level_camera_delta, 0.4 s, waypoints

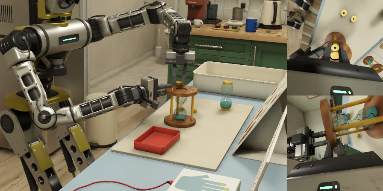R 111 512 1775, 79 0 62, 0 100 0, 12. L 153 488 1801, 0 100 0, 99 0 -10, 23. Base. Camera 1451, 1 29 96, 100 -3 0

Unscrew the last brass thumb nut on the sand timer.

R500500500500500500488 L500500500500495500477 B500500500
